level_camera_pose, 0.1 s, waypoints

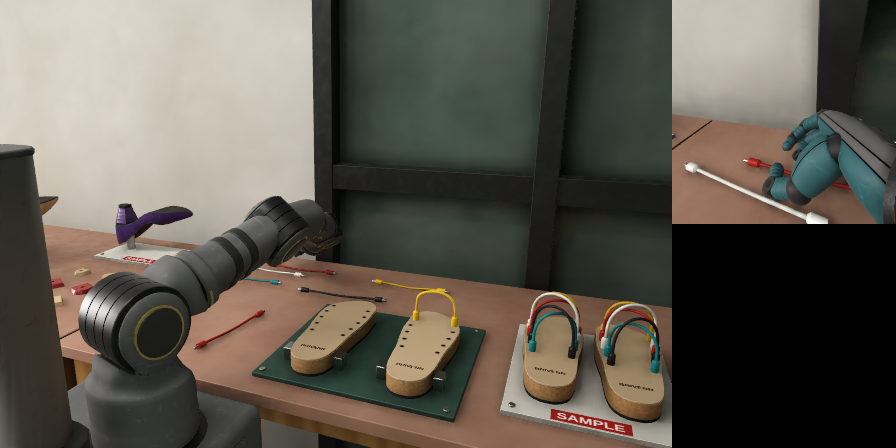R -122 419 1276, -71 63 31, 41 0 91, 11, tips 15 23 90, 15 56 91, 5 36 62. Base. Camera 454, 0 26 97, 100 1 0
R470605569429563531541500591011t500500500i500500500m500500500 B500500500

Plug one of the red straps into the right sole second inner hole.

R466606574428562532541500591012i500499500m500500499
